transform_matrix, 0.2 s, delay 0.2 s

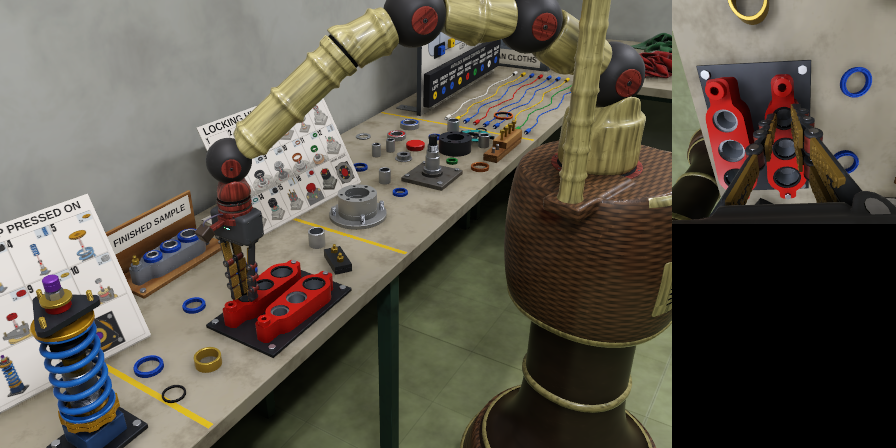R 356 694 64, 0 0 -100, 97 25 0, 21. Base. Camera -621 1229 799, 69 -54 -48, -64 -77 -5
matrix: -0.252 0.968 -0.001 0.356 0.968 0.252 0.002 0.694 0.003 -0.001 -1.000 0.064; gripper: 0.021
base: 0.000 0.000 0.000

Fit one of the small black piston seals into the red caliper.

matrix: -0.252 0.968 -0.003 0.358 0.968 0.252 -0.002 0.696 -0.001 -0.004 -1.000 0.080; gripper: 0.048
